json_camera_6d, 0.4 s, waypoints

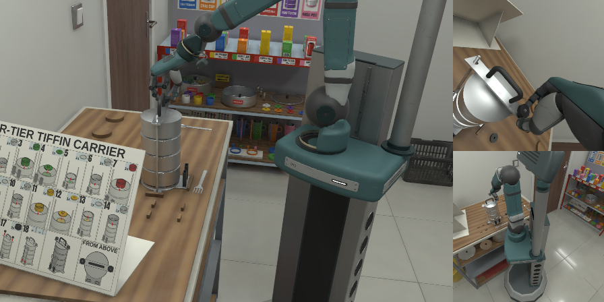R -173 -153 1345, -6 80 59, -100 -7 -1, 15, tips 14 26 124, 15 67 125, 6 43 72. Base. Camera 1620, 6 -89 -45
{"arm": {"position": [-0.173, -0.153, 1.345], "rotation": [-0.030, 0.591, -0.806, -0.998, -0.067, -0.012], "gripper": 0.015, "thumb": [0.014, 0.026, 0.124], "index": [0.015, 0.067, 0.125], "middle": [0.006, 0.043, 0.072]}, "base": [0.000, 0.000, 0.000]}

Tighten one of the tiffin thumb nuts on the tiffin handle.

{"arm": {"position": [-0.173, -0.151, 1.343], "rotation": [0.190, 0.733, -0.653, -0.972, 0.050, -0.228], "gripper": 0.008, "thumb": [0.015, 0.032, 0.124], "index": [0.016, 0.066, 0.125], "middle": [0.006, 0.043, 0.074]}, "base": [0.000, 0.000, 0.000]}
